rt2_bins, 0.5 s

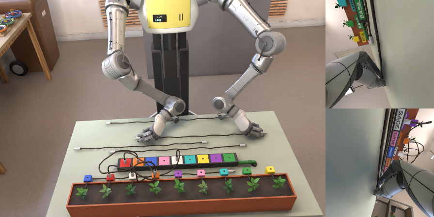R 542 -167 10, -2 -89 -45, 100 -3 0, 5, tips 16 34 137, 17 63 137, 7 47 80, -11 43 71. L 546 406 11, 2 89 -46, -100 3 0, 2, tips 16 -36 137, 17 -62 137, 7 -47 80, -11 -43 72. Base. Camera 1483 -14 995, -76 -3 -65, 1 100 -6

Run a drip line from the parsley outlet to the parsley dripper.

0 128 128 128 128 128 128 255 130 143 121 132 110 120 128 128 125 128 128 125 128 128 128 128 128 128 255 130 116 122 131 141 121 128 128 123 128 128 124 128 128 128
